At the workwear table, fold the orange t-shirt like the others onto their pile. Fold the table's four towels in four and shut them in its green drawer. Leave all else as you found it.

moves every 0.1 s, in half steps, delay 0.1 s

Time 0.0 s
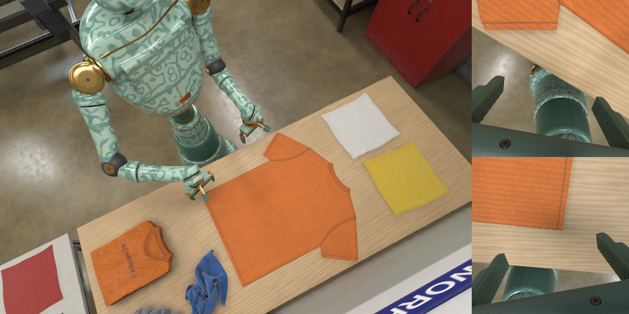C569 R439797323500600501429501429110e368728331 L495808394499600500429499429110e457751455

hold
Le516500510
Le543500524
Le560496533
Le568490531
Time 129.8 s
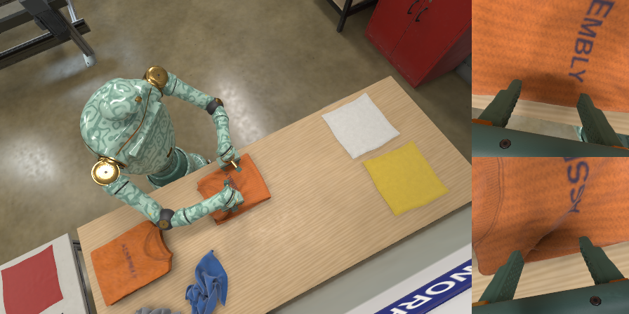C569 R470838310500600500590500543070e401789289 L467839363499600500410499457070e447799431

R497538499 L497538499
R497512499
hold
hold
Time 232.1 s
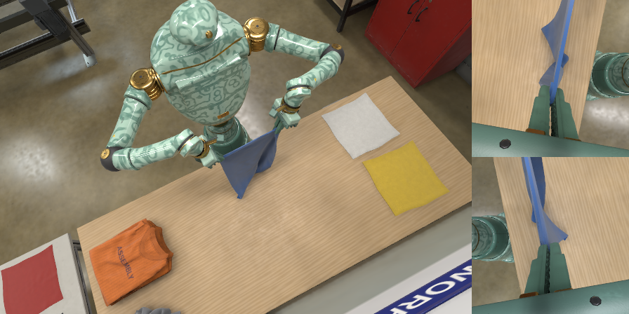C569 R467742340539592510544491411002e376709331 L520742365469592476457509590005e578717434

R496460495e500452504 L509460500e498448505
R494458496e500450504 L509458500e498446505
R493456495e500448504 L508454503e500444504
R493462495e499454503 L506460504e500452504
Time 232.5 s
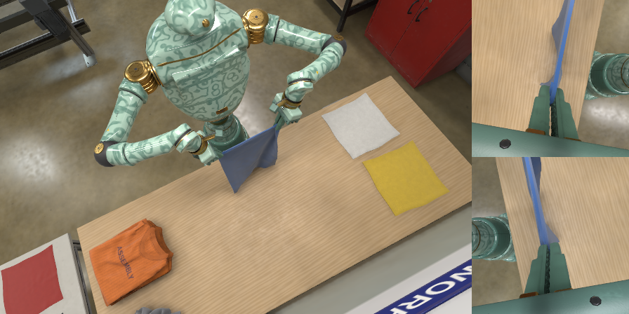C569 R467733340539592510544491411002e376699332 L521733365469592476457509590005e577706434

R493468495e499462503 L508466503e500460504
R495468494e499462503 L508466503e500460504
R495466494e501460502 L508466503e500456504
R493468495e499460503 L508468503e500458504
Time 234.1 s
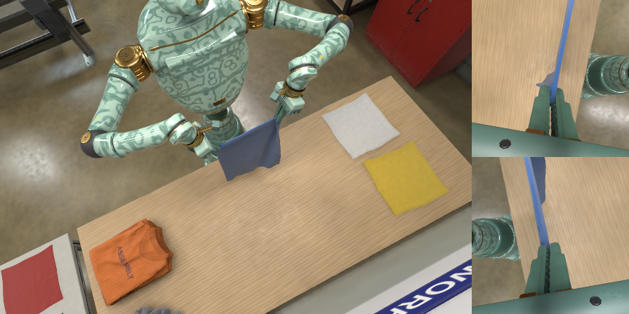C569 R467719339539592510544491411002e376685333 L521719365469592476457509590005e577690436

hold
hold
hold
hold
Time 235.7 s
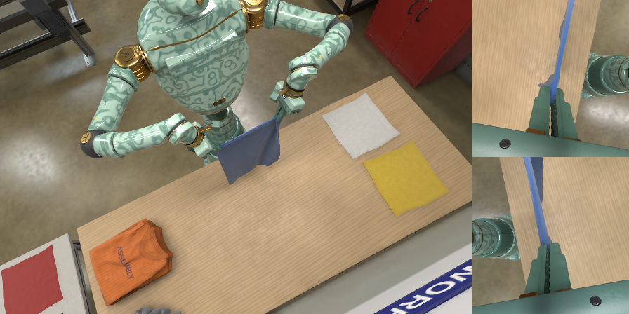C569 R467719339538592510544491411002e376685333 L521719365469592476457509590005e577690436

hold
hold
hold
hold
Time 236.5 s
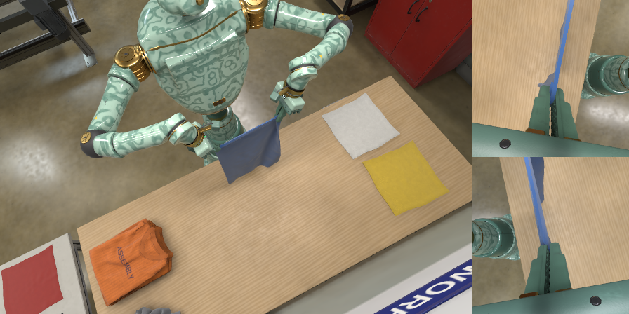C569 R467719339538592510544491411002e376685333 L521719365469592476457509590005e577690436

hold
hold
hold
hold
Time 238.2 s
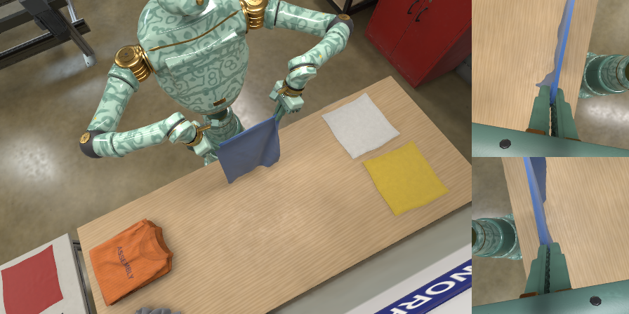C569 R465720343538592512544493410002e374686333 L519720369468592477457507590005e578690438

R474514524502502508500 L500510536508500498500
R473514522503502510500 L500512536511500499500
R473514522503504510500 L500512538
R473514522503502510500 L500512538508498498500
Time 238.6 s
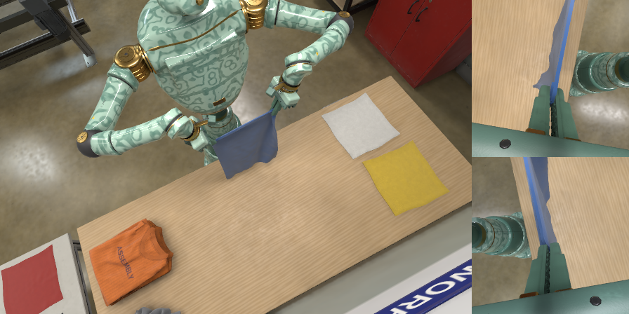C569 R462723349536592515544498410002e371687334 L516723376466592482457502590005e579691441

R473512522503502510500 L501510535510498497500
R474512519503502510500 L502508532510500497500
R473512518503500510500 L504508531508500498500
R473512518503500510500 L502510532508498498500
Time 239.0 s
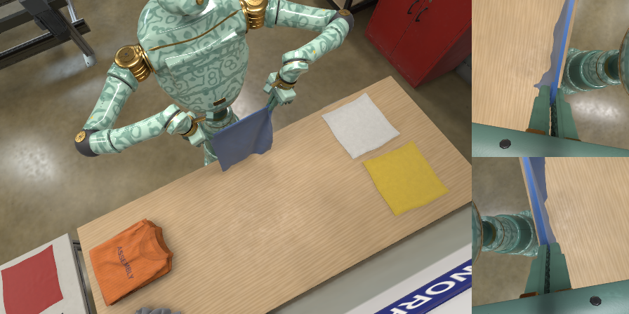C569 R459725356534592518543502410002e369687335 L514725382464592485457498590005e579691444

R475512517503502510500 L504510531509498496500
R473512518503502510500 L504508531509500496500
R472512516503500510500 L504508531510500497500
R474512515503500510500 L504510531
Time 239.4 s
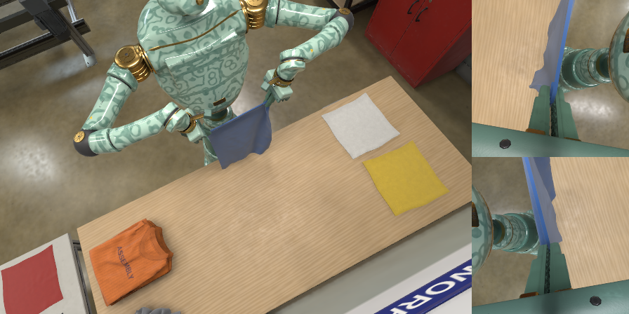C569 R456728361533592522543506410002e367688336 L511727388462592489457493590005e580692446

R478510509 L508508525
R479506503 L511506519506500495500
R482506500 L511504514
R481508498 L512504512
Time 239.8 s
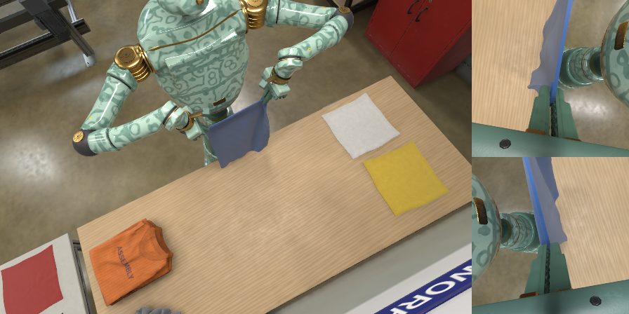C569 R454729365533591524542508410002e366689336 L509729391461592491457491590005e580692448

R481506498 L513504514
R482506500 L513504514
R482506500 L513504514
R481506498 L513502514
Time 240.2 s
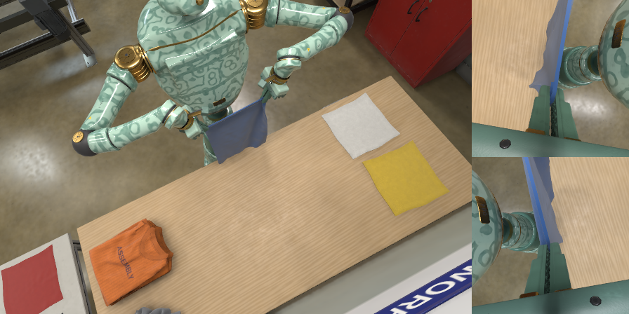C569 R453730366533591524543509410002e365690336 L509730393461592491457491590005e580693449

L513502509
R485504492
L516500506
hold
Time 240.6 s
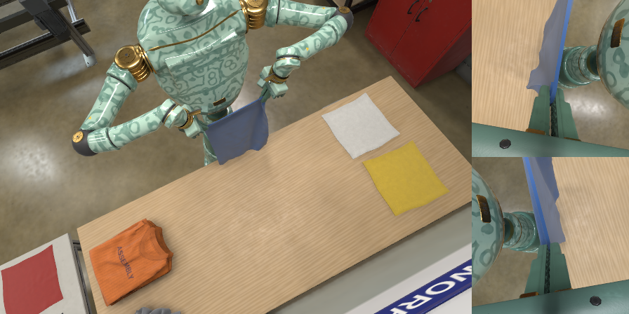C569 R453731367533591524542509410002e365690337 L508730394461592491457491590005e580693449

R487502491 L518500505
R491508478 L523506493
R500516462 L530514479
R502522454 L534518470
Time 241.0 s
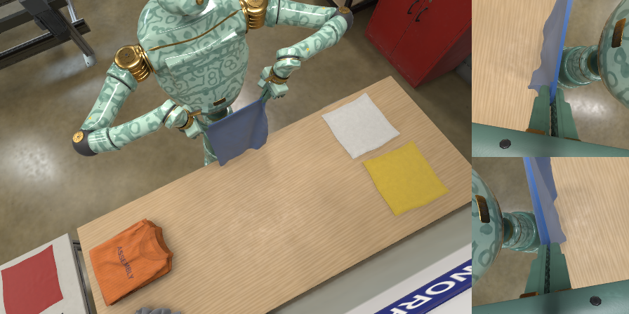C569 R454731365533591524543509410002e366691336 L509731392461592491457491590005e580694448

R503522452 L537520467
R502522453 L535520467
R501520455 L534518470
R501520455 L535516472501498493500
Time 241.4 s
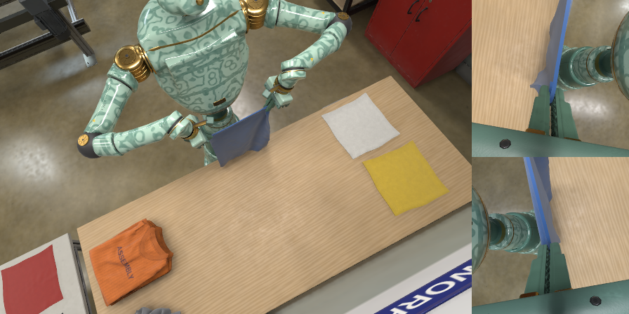C569 R457736357533591525543509410002e368694336 L513736384461592492457490590005e579697445

R500520453 L535516472
R502520453 L536518469
R502520453 L536518469
R499522456 L534520475
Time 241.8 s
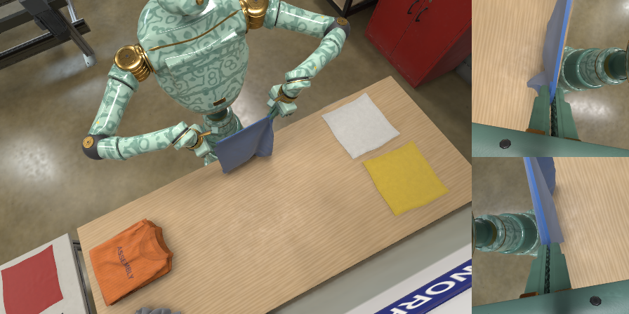C569 R461739350533591525543509410002e371696335 L516739377461592491457491590005e577699441

R496522460 L532520478
R495522462 L532520480
R495522462 L532520480
R494524461 L532522480
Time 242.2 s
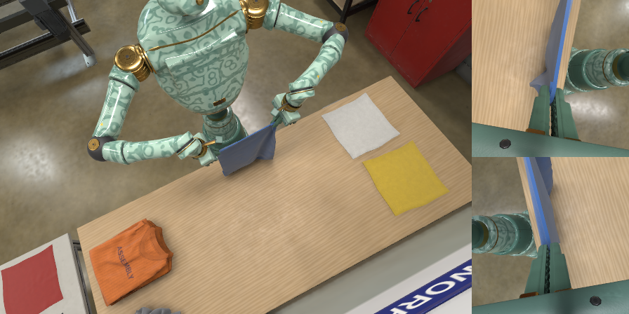C569 R464744344533591525543509410002e374699334 L519743371461592491457491590005e576702438

R494524461 L535522481
R494524461 L535520481
R494524461 L534520479
R495526458 L536524478
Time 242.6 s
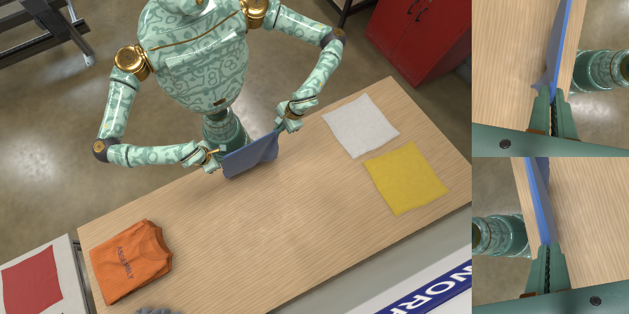C569 R467748338533591525543509410002e377701334 L522748365461591491457491590005e574704435

R494530456 L536528478
R496534455 L537530475
R496534455494500510500 L537530475
R494532456 L540530476
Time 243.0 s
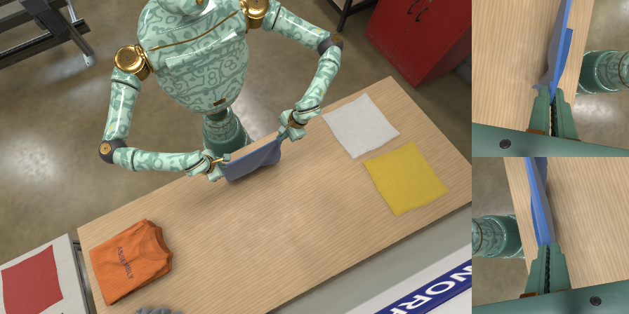C569 R470754332533591525543509410002e382704334 L525754358461591491457491590005e572707431

R493532454 L540530476
R493532454 L540530476
R493534454 L540530476
R493534457 L539530479
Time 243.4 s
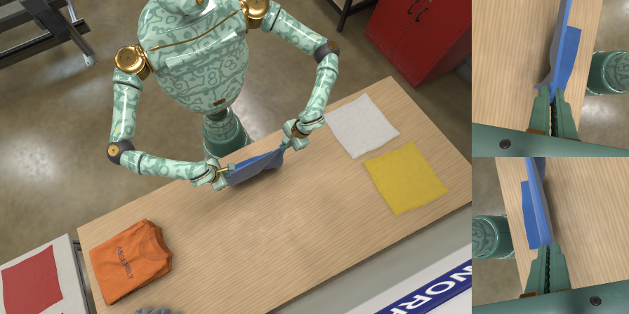C569 R473760325533591525543509410002e387707334 L528760352460591491457491590005e568710426

R491534458 L538530482502498490500
R491532458493502508500 L538530482
R489534459491502509500 L538530482502498490500
R489534459 L539530484500498491500
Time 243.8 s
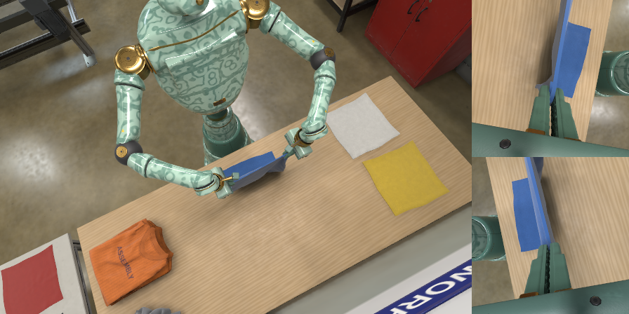C569 R476766319534591524543508410002e392710335 L531766346461592490457492590005e565713422

R489534459493500508500 L539530484
R489532459 L539530484502498490500
R487534460491502509500 L539530484502498490500
R487534460 L539532484499498489500
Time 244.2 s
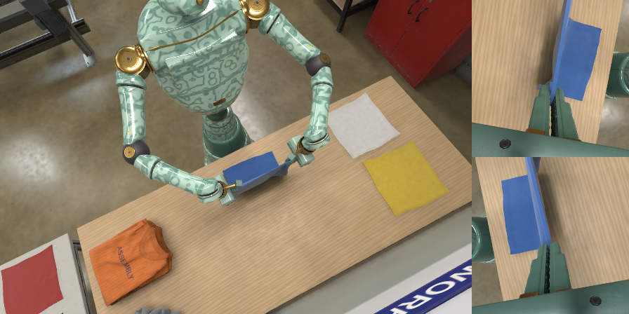C569 R479772313534591523544506410002e397713336 L533772340461592488457493590005e560716418

R487536460491502509500 L540532485499498489500
R488536461490502507500 L540532487499498489500
R486536462490502507500 L540532485499498489500
R484536461489502510500 L538532486499498489500
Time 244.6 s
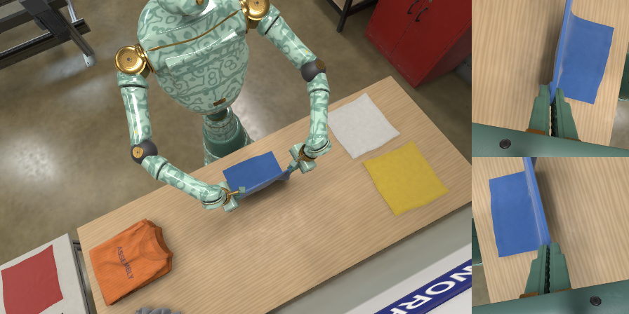C569 R481779308536591520543503410002e403716337 L536779335463592486457497590005e556718414

R484534461489502510500 L539530488499498489500
R481524469 L536522496
hold
hold
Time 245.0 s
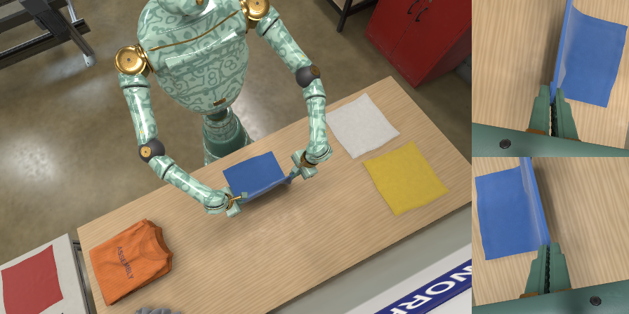C569 R483784304536592518543500410002e408717339 L538784331463592484457499590005e552719411

hold
hold
R474506484
hold
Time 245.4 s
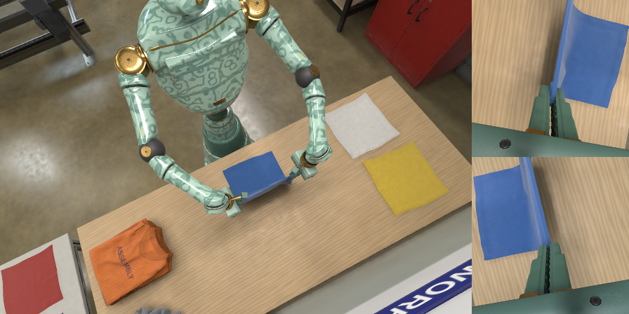C569 R483784304536592517543500410002e408717339 L538784331464592484457499590005e552719411

hold
hold
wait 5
R479522484493504508500 L529518506499500489500
R483538484487506506500 L531534496497502488500
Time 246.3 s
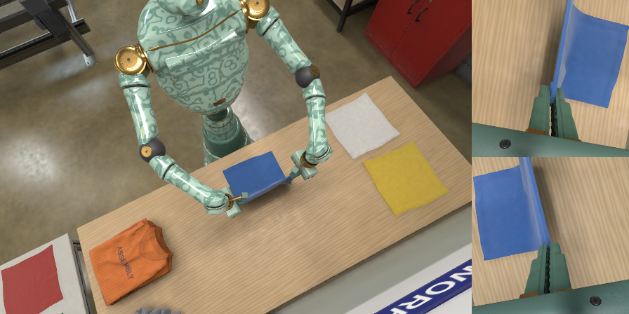C569 R483785304537592516543499410002e408718339 L538785330464592483458501591005e551719411

R486546485487506506500 L530542492495502489500
R487544486487506504500e502508508 L527540496494502487500
R480534496486506502500e478508504 L521532507492502488500
R474524510484504503500e453510498 L513520523492502488500
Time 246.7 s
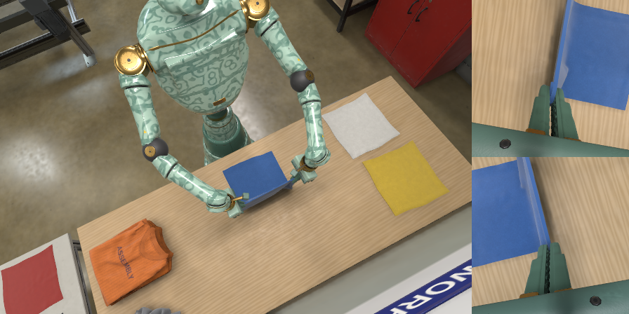C569 R484793304539592509540492409002e408721341 L539793328467592478460508592005e547722409

R470520517484504503500 L510516531490500489500
R468518517485504501500 L509516531490500489500
R470518517487504500500 L509516529490500489500
R470520517485504501500 L508516530489502490500
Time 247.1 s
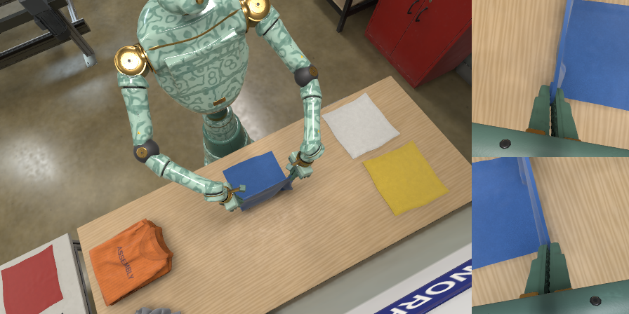C569 R482796309542591500537482409002e397724341 L537796333471591471462517591005e553726419

R470520517486504502500 L509516531489502490500
R469518519486504502500 L509514531490500489500
R468518522485504501500 L508516534491500491500
R468520522485504501500 L506516535489500492500
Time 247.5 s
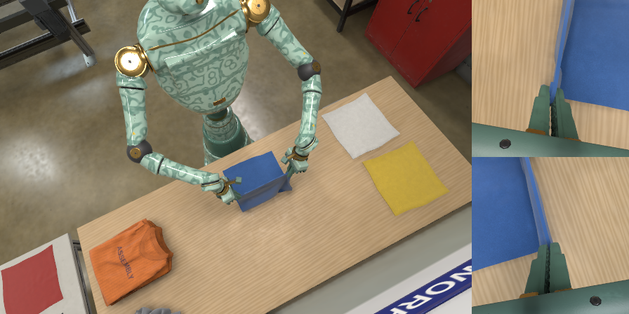C569 R479799315545589491535473411002e389727343 L535800338473589463465526590005e557730427

R467520523485506501500 L506516535489500490500
R467520525486506502500 L505516538489500490500
R468520526486504502500 L505516538491500491500
R467520525485504501500 L505514538491500491500
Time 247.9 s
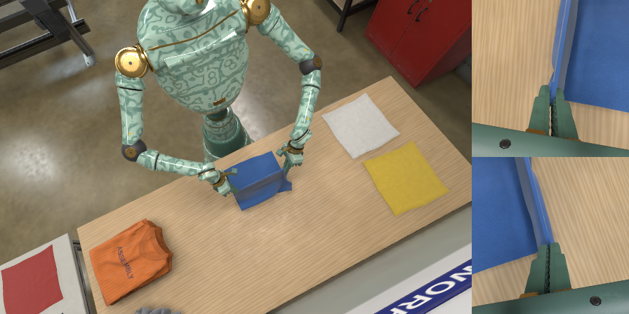C569 R476803323548586483533464413002e383730346 L532803344475586456467535588005e560732436

R467518525483506502500 L504514536489500490500
R467518525485506501500 L504516536489500490500
R468520522486504502500 L508518534491500491500
R472524520488504503500 L509520531492500493500
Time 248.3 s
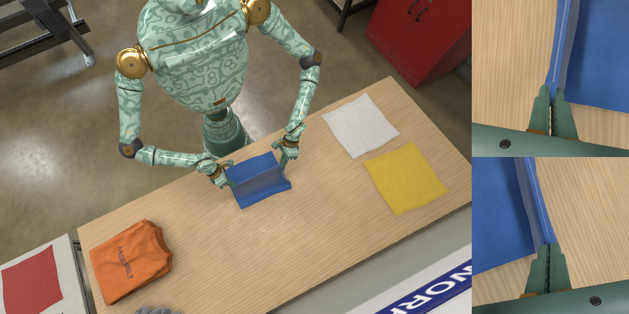C569 R472806330550582475531455416002e377735352 L529806351477583449470544585005e560735444

R473526518488506503500 L508522530494498492500
R471526518490506503500 L508524530494498492500
R470526517490504503500 L506522530492498493500
R470526517488504503500 L507522532492498493500
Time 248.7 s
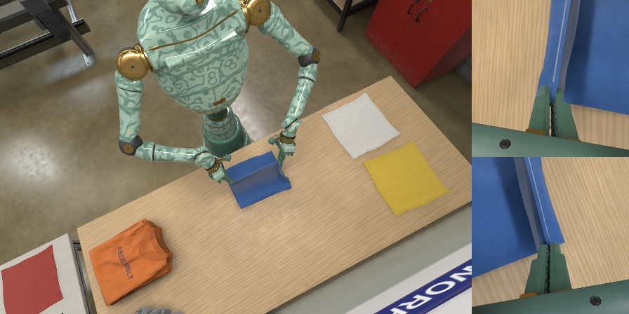C569 R470810335552580470529450418002e374740357 L527810356478580444471549582005e559738450

R471526518488504503500 L507522532494498492500
R471526518488504503500 L506522530494498492500
R471526518488504503500 L508522530494498492500
R471526518490506503500 L508522530494498492500
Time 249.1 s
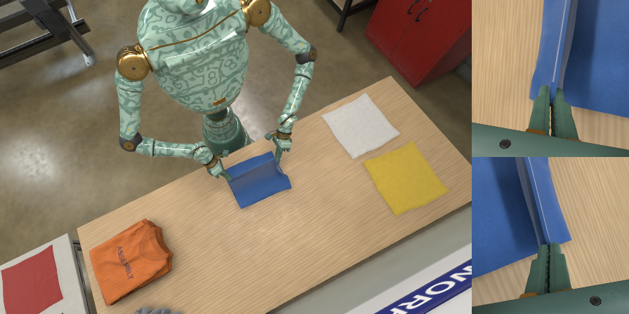C569 R467815341553577464528445421002e372744363 L524815361480577440473555579005e557741456

R473528518490506503500 L509526529494498492500
R472532516488504503500 L509530529492498493500
R472536516488504503500 L510532526492498493500
R474536515488506503500 L510532526494498492500
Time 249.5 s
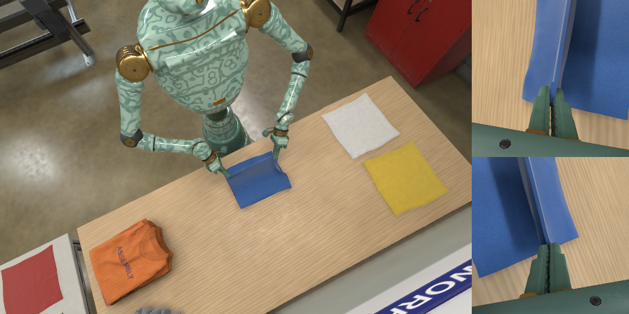C569 R465821346554574460526440424002e370748370 L522821366481574435475560576005e554744461

R474534515488506503500 L509532527494498492500
R472536516490506503500 L509532527492498493500
R472536516490506503500 L509532527494500492500
R472534516488504503500 L510532526494498492500
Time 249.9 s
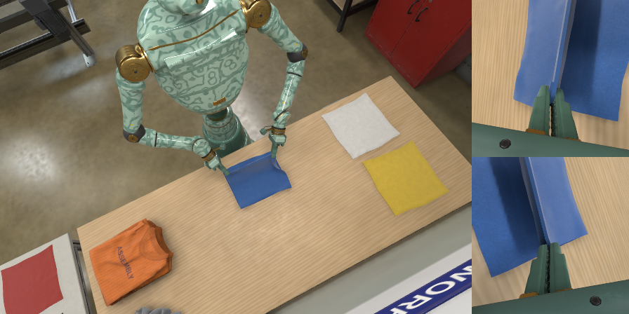C569 R463827351555570455523435428002e370752378 L520827370481570432477565573005e549748465

R474534510490504503500 L511532523495498494500
R475536508493506503500 L512532521495498494500
R476538505493506503500e508508521 L511534519497496493500
R476536505493504503500e509508518 L514534520497496495500
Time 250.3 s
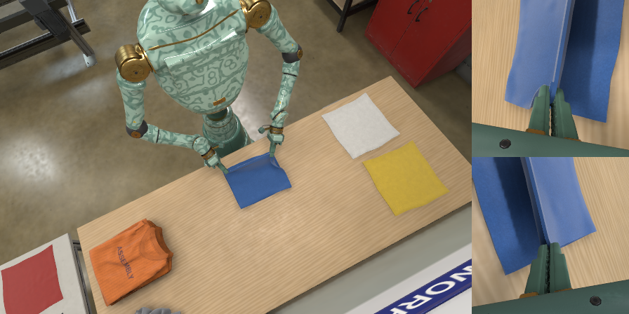C569 R461834354556567451522431431002e372755383 L519834373482568428478568570005e543752468

R476536505494504505500 L512534521497496495500
R477534507494504505500 L513530518497496493500
R477522502 L516520515
hold
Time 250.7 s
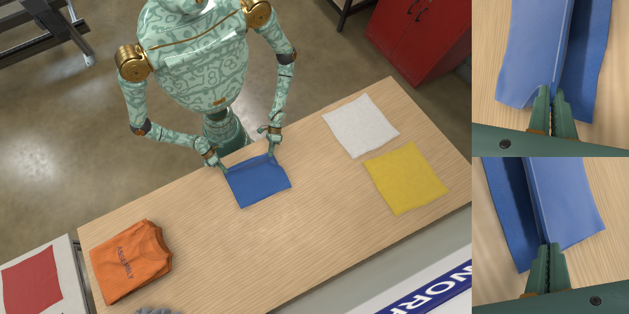C569 R460839356557565450522429433002e374756387 L518839376483566426478570568005e538754469

hold
R482506491
R480508492 L517504507
R479516497495506504500 L516512510500498496500
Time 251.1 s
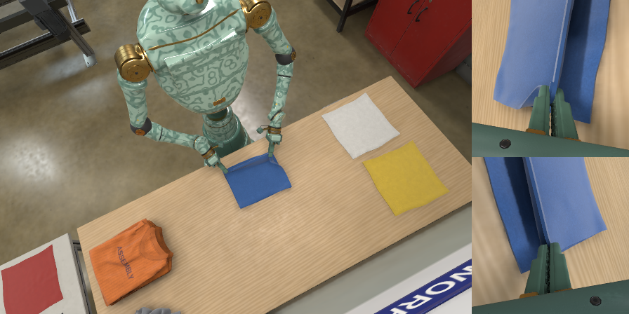C569 R460839356557565450522429433002e374756387 L518839376483566426478570568005e538754469

R478522500493506503510 L516518515497498495510
R479516499494504505506 L515514513499496494504
R487506500497502504506 L511504508
L498498501500498500500
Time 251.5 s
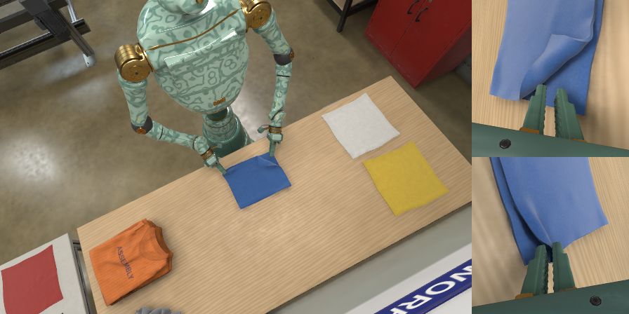C569 R457842356555564447522428435012e374757389 L520842378486565426480571567007e536755470

R500500500 L500498500500500500505
R501498502 L500498500
R501498502500502500506 L500498500500500500506
hold
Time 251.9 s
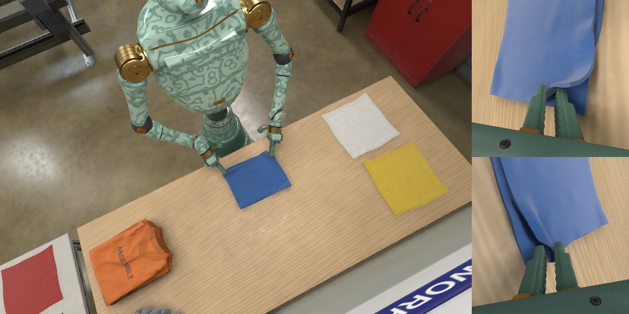C569 R457842356555565447521428434018e374757389 L520842378486565426480571567018e536755470

R499498503 L499498503
R491496509 L500496513
R482496518 L501496524
R478496524 L501496530
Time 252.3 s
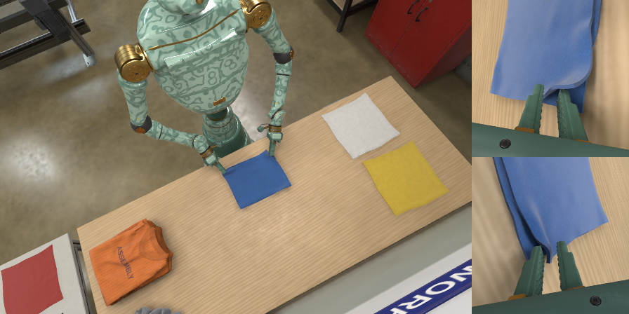C569 R456842358555565447521428434018e372757390 L520841380486566426479571567018e536755473

R478494524 L504494531
R478496524 L504496531
R479494521503500501500 L501494530
R481484511507500505500 L503484525507496501500
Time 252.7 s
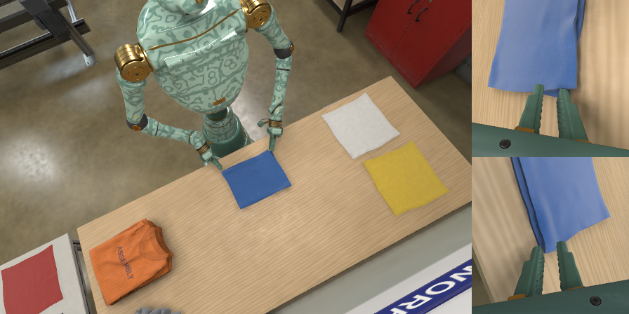C569 R451840363554565447521428434018e367756393 L520840387486566426479571567018e536753479

R483474506511500510500 L504474522516492501500
R484470503514500511500 L502470523520490499500
R486470502515500513500 L501468521520490499500
R486470502515502513500 L501468521518490500500
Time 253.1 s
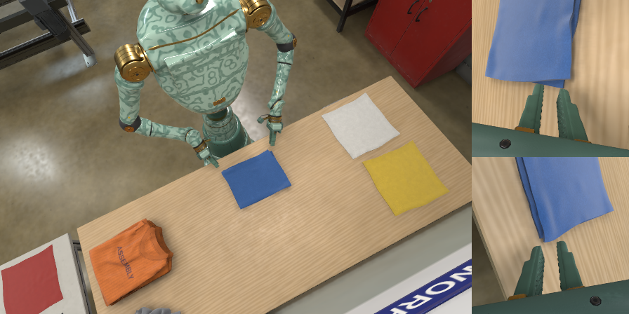C569 R447834364549574454527437427018e361752388 L521834392490575434474562574018e540749485

R484470503515502513500 L504470522518490500500
R484468503517500512500 L502470523520490499500
R486470502514500511500 L503470521518492500500
R492482502508500507500 L502480513512496501500
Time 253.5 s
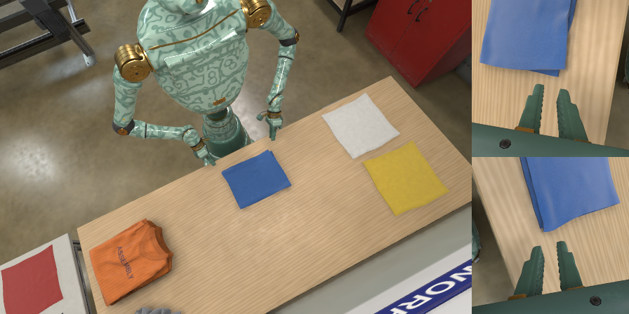C569 R444828366541583463532449420018e357748383 L522827397495583445469551580018e543746488

R497494499 L502494504504498500500
hold
hold
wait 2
L500502500
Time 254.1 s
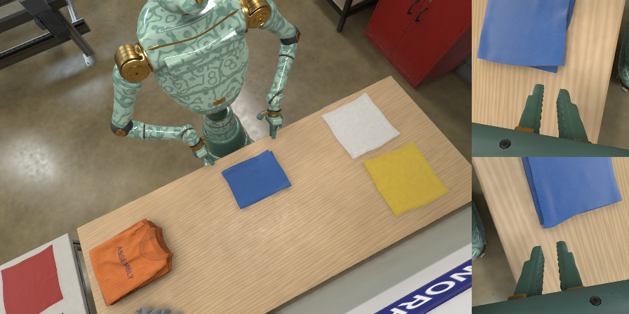C569 R443827365540584464532450420018e357747382 L522826397495584446468550581018e543746488

L502502499
hold
L500500500
hold
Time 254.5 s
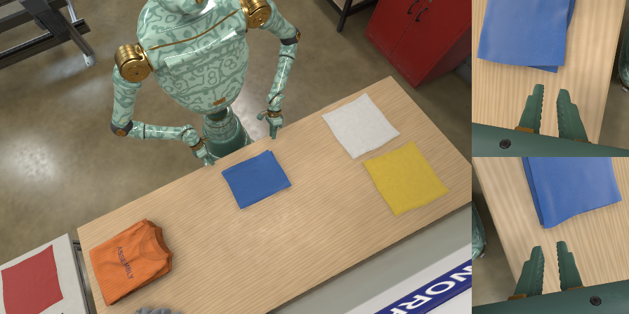C569 R443827365540584464532450420018e357747382 L522827397495584446468550581018e543746488

hold
R495492489504506500503 L496498487504486503503
R487486477509512500505 L490496476508474507505
R484484472512514501500e490484476 L488494470509468509500
R484482472510514502503 L489494468508468507500
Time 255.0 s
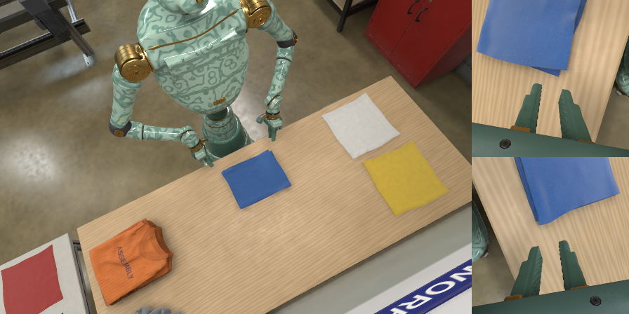C569 R441825362538586466527454415023e356745379 L521826393499586450454544577023e538751486

R486482471510514502500 L490496469508468507500e447532477
R487482473510514502500 L489496472509468509505e445530473
R484482472510514502500 L487496473509468509500
R484482472512512501505 L488494470508470507500
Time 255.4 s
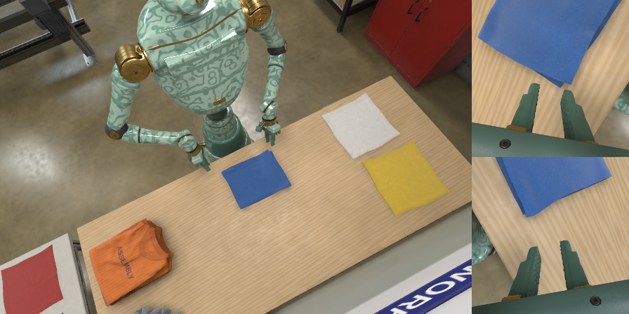C569 R438821356533589468518461410026e354742375 L518825387505590456434536566028e526757480

R484482472510512502500 L488496470510470506500
R487484473510514502500 L489496472510468506505
R485484474510514502500 L489494472508468507500
R484482472510514502504 L489496472508470507500
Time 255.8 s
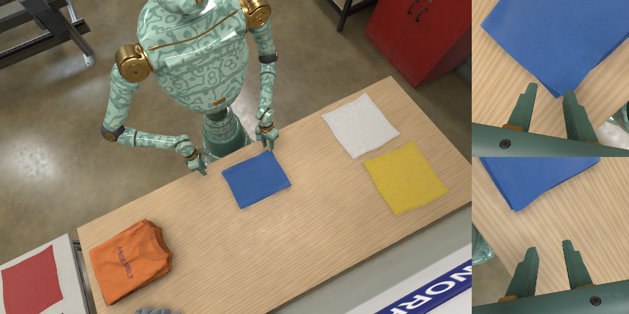C569 R435817350529592472509468406031e352739372 L515825381509593464418528550033e516761472

R485482474510514502500 L486496471509470509500
R486482471510514502500 L488496470508468507503
R486482467511514499500 L483500470510468506500
R485484469509512500500 L480504472509470505500
